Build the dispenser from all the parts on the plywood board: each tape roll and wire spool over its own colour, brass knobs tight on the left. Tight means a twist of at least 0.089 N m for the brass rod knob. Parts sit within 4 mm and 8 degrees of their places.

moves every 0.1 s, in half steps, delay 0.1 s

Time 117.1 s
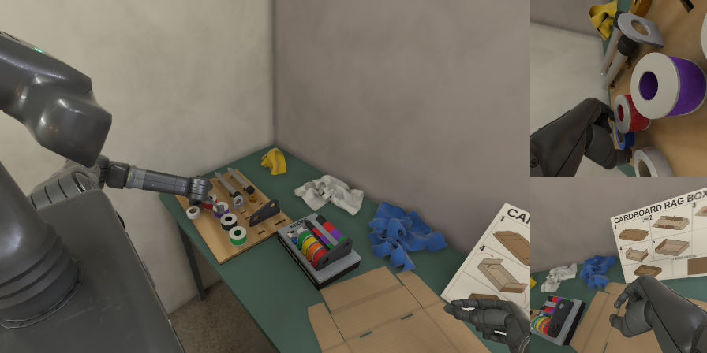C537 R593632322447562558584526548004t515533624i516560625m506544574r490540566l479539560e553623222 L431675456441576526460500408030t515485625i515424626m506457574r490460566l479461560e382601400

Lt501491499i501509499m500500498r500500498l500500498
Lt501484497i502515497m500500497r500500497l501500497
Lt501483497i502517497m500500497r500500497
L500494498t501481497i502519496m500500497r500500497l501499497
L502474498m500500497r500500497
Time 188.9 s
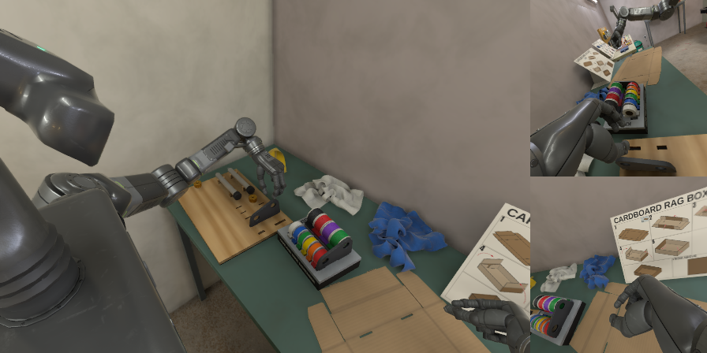C537 R593632322447562558584526548004t515533624i516560625m506544574r490540566l479539560e553623222 L502648427501598481422513561020t515471624i524436625m506436625r490460566l479460559e431617402

L470554502530544498500t500497499i499502500m500502499
L476548500524536498500t499500500i500499500m500499500
L482536500518526500500
L490520500510516500500
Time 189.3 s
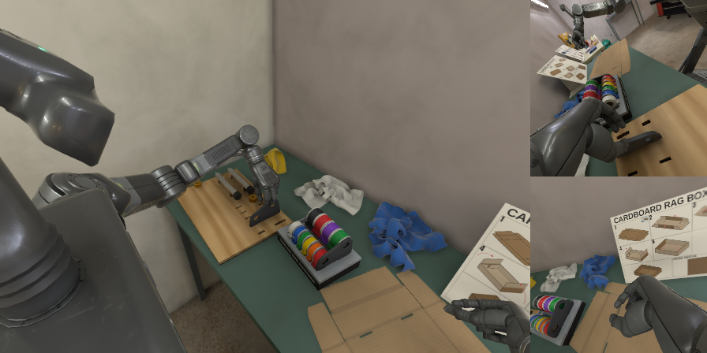C537 R593632322447562558584526548004t515533624i516560625m506544574r490540566l479539560e553623222 L497658428499600497440502580018t515469624i524436625m506436625r490460566l479460559e429618402

L494510500506508500500t500501500
L498502498
hold
hold
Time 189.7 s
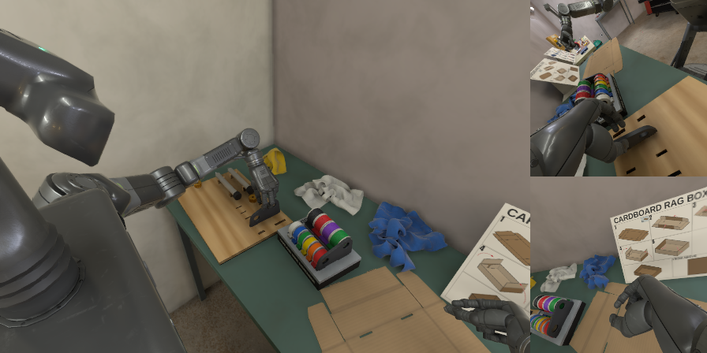C537 R593632322447562558584526548004t515533624i516560625m506544574r490540566l479539560e553623222 L497659428499600500443499582020t515470624i524436625m506436625r490460566l479460559e429619402

hold
L498510500
L498522500
L498530498
L500528498
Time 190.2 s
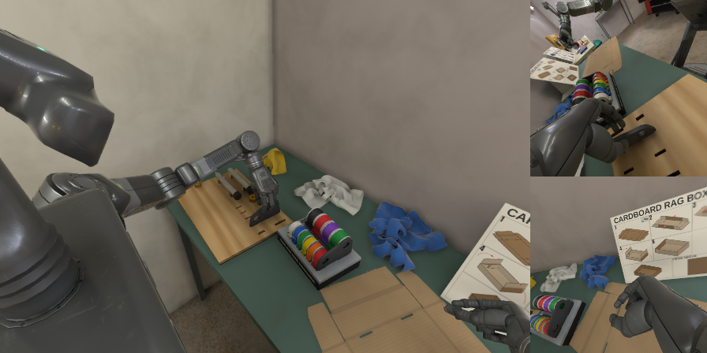C537 R593632322447562558584526548004t515533624i516560625m506544574r490540566l479539560e553623222 L497663428499600500443500582020t515470624i524436625m506436625r490460566l479460559e429620401

L500518498
hold
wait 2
Lt500496500i500505500m500505500
hold
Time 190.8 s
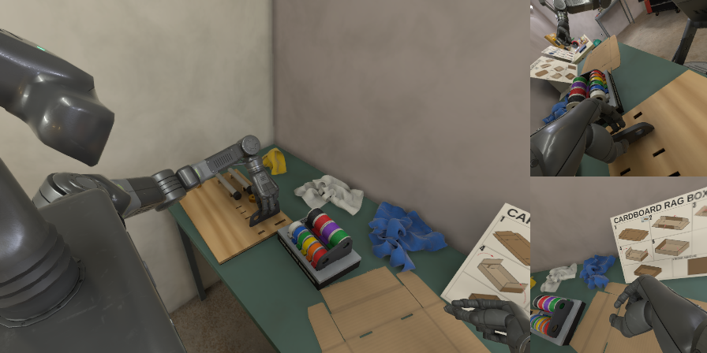C537 R593632322447562558584526548004t515533624i516560625m506544574r490540566l479539560e553623222 L497666428499600500443499582020t515470624i524436625m506436625r490460566l479460559e429620401

Lt500496500i500505500m500505500
Lt500496500i500505500m500505500
Li500505500m500505500
Lt500496500i500505500m500505500
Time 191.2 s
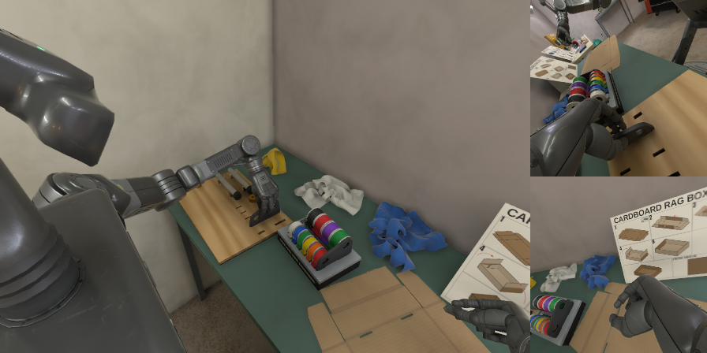C537 R593632322447562558584526548004t515533624i516560625m506544574r490540566l479539560e553623222 L497666428499600500443499582008t515465624i524443625m506443625r490460566l479460559e429620401

Lt500501500i500506500m500505500
Lt501493498i499503499m500503498
Lt502484494i498506497m500505496r500500497l500500498
Lt503476491i497507496m500507495
